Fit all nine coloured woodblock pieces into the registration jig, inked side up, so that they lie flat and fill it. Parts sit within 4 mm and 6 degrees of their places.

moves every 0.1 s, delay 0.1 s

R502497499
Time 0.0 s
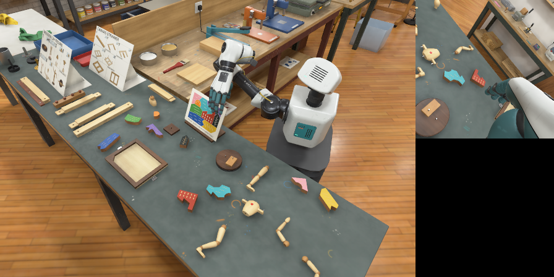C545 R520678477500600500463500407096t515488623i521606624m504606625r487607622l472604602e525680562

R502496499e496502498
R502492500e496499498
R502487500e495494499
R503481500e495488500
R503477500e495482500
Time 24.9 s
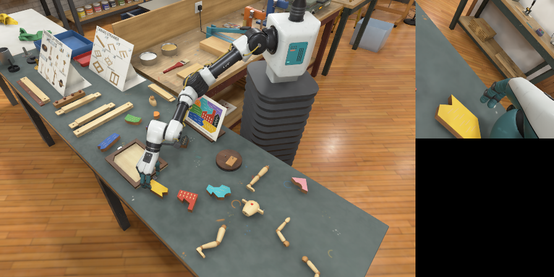C545 R444738419500600499459499409062t515508624i524585626m506585626r490540566l479539559e490679514

R502520501
R502513501i500496500m500495500
R502505501t500504500i500495500m500495500
Rt500504500i500495500m500494500
Rt500504500i500495500m500494500
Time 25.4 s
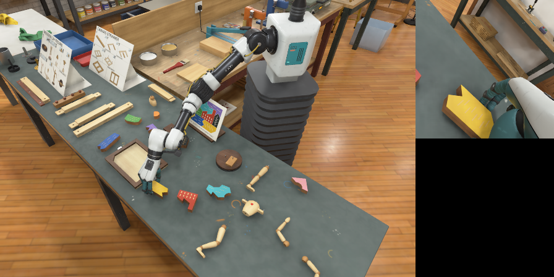C545 R444748419499600499460498409051t515514625i524580626m506579626r490540566l479539559e495684510

Rt500504500i500494500m500494500
Rt500499500i500499500m500494500
Rt500501500i500499500m500499500
Rt501509499i499496499m500497499r500500499
Rt501517497i499492498m500495497r500500497l500500498
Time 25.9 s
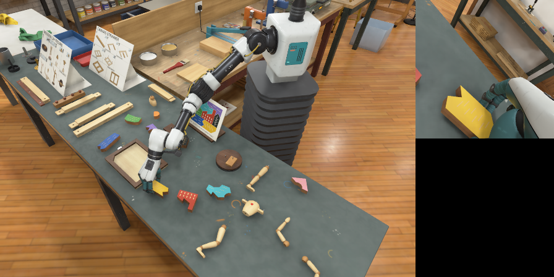C545 R444748419499600499460498409044t515515625i524575626m506572626r490540566l479539559e495684510

Rt502521496i499490498m500492497l501500497
R501494501r500500497
R501487501i499489498m500490497r500500497l501501497
R500474502
R497462505500501500500t501519496r500500497l500500498
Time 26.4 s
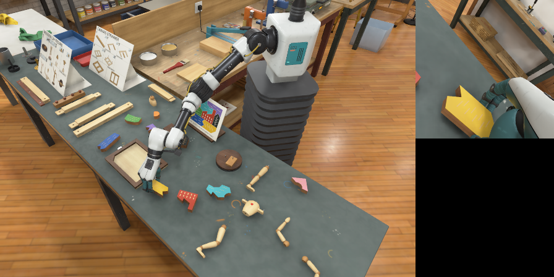C545 R444745419499600499460498409040t515518624i524574625m506572625r490540562l479540555e494684511

R490457510r500500497l500500498
R479460518500502500500
R475471521500502500500r499501497l500501498
R478483519500502500500
R487492512
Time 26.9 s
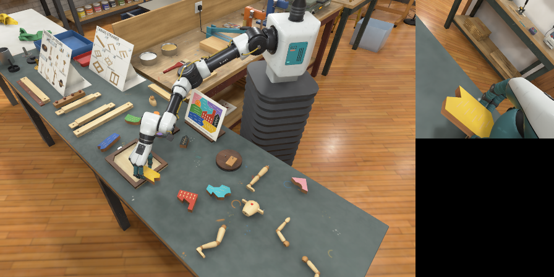C545 R435729426499600498457498410040t514517624i524574625m506572625r490541558l479540552e483670520

R495497506500501500500t502520496r500501499l500501499
hold
hold
Rr500501499
hold
hold
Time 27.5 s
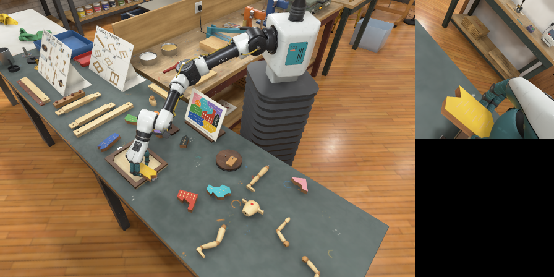C545 R432728428499600498456498410040t514518624i524574625m506572625r490542556l478541551e481666521

R502497502
hold
R502497502
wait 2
B499498499
B496493495
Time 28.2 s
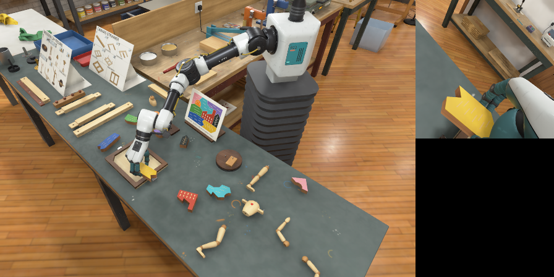C545 R432728428499600499456498410040t514518624i524574625m506572625r490542556l478541551e481665521

B493486489
B490479485
B487474481
B485472479
Rt503520496 B485471478
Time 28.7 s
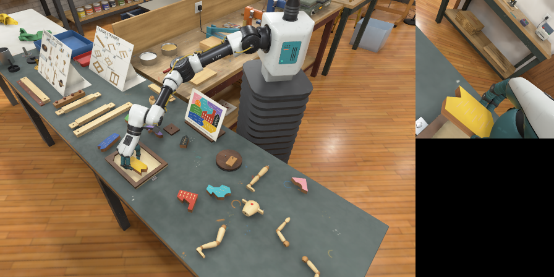C545 R418728438499600499452498412040t514518624i524574625m506572625r490542556l478541551e471666529

B486472479
B488475481
R504497501 B490481485
B493487490
B497494495
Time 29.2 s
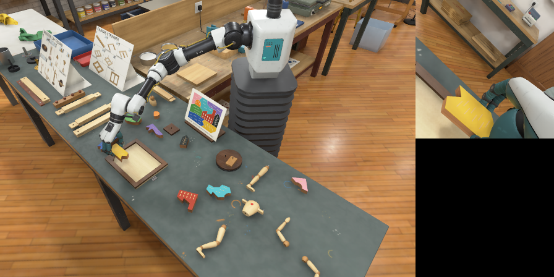C545 R396729456499600498446498416040t515517624i524574625m506572625r490542556l478541551e455665545

hold
hold
hold
hold
hold
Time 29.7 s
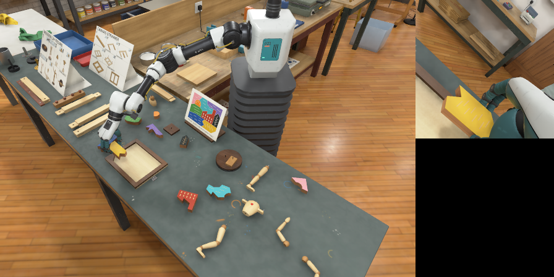C545 R394728459499600499445498416040t515517624i524574625m506572625r490542556l478541551e453665546

hold
hold
hold
R505502500
R505507500
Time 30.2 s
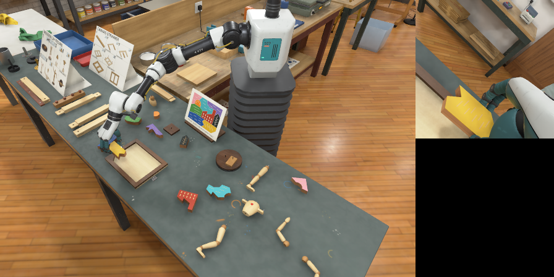C545 R393728459499600499445498416040t515517624i524574625m506572625r490542556l478541551e453665546

R504516501
R502520501
R502518501
R503512500
R503505501
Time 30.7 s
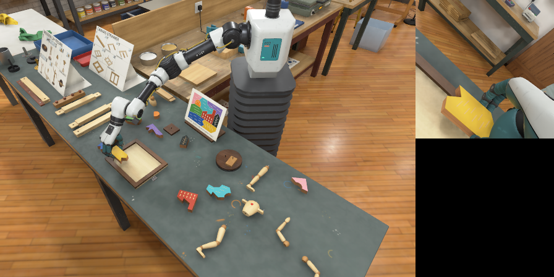C545 R394736459499600499445498416040t515517624i524574625m506572625r490542556l478541551e457673544

hold
hold
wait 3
R502497500
hold
hold
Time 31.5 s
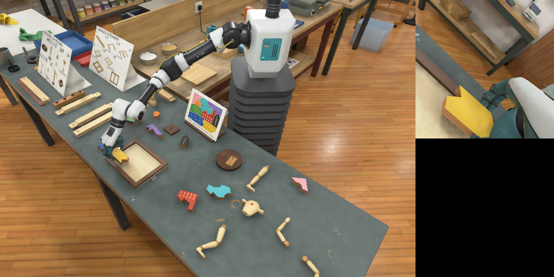C545 R394738459499600499445498416040t515517624i524574625m506572625r490542556l478541551e457674543

hold
R500504501500501499500
R499510501500501498500
R499513501500501498500
R501512501
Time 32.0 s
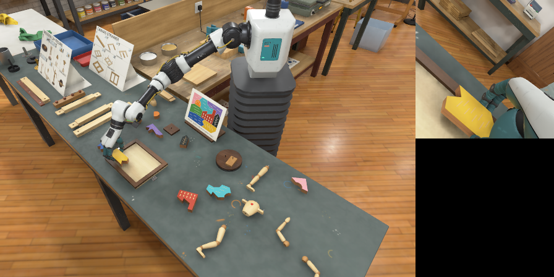C545 R393741459501600499445499417040t515517624i524574625m506572625r490542556l478541551e459676540

R501509501
R501506501
R500502501500501500500t501520496i499490499m499491498
R500500501
hold
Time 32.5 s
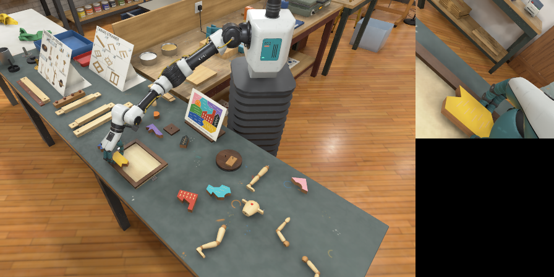C545 R393746459501600499444499417040t515517624i524574625m506571625r490542556l478541551e461679536

hold
hold
R500500502
R499500503
hold
hold
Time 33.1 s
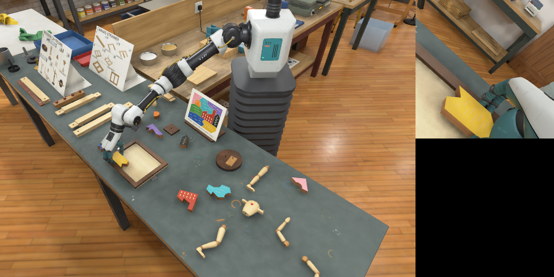C545 R393745459501600498444499417040t515517624i524573626m506571625r490542556l478541551e462679535

R500501502t500515498i499493499m500494499
R500502502t500505500i500498500m500498500
Rt500499500i500501500m500501500
R500502503t500498500i500504500m500504500
Rt500497499i500506500m500506500
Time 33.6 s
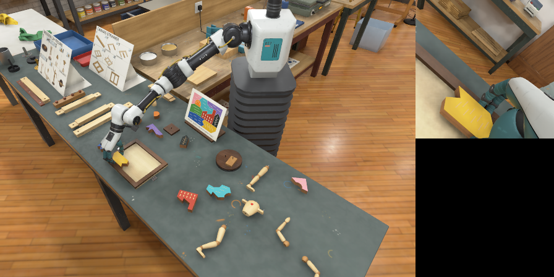C545 R392746459501600498444499417042t516514625i525573626m506570625r490542556l478541551e462679534

R501501503t499495500i499511500m500513501r500500503l500500503
R502494502i499512500m500513501r500499504l500499503
R502485501t499507500i499500500m500502501r500498509l501498508
R504470497500502500500t500507500i500496500m500496500
R509456493500504500500t500507500r500499505
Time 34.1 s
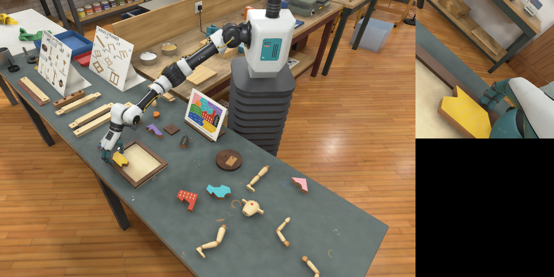C545 R392745459501600498444499417059t515509625i524584625m506583626r490542559l478541554e461678536

R519449483500510500500t500501500m500499500
R528450472501516500500t500506499i500497499m500498499r499500500
R536456459501522500500t500502500i500496500m500498500r500500501
R540463451501526501500t500505499m500496499r500500499l500500499
R543477447501528500500t500499500m500499500r501500500l500499500
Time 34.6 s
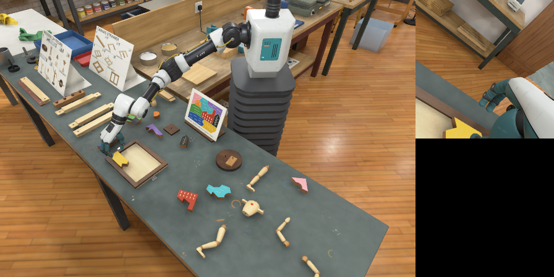C545 R401723449501600499428500431041t515520624i524576625m506576625r490540566l479539560e459675537

R545489446501528500500
R544497448501526500500r500500501
R541498453501524501500
R532498465501518501500l500501500
R521498478501511500500
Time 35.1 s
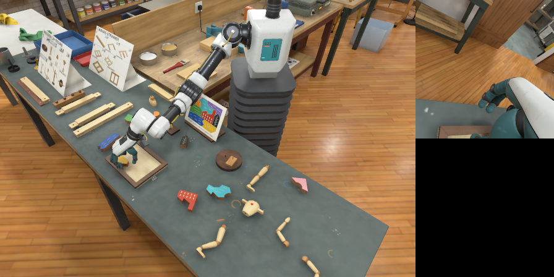C545 R420717424500600499405500470041t515519624i524575625m506575625r490540566l479538560e485681501

R510499491
hold
hold
hold
hold
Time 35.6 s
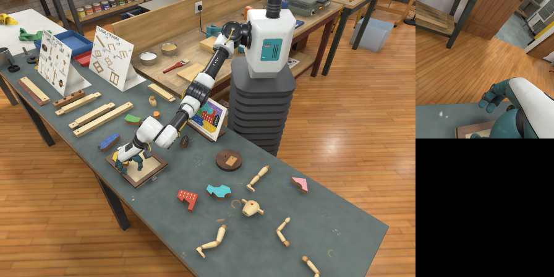C545 R425717418500600500402500479041t515519624i524575625m506575625r490540566l479539560e492676492

B500501499
B502504498
B504508496
B505512494
B506517493
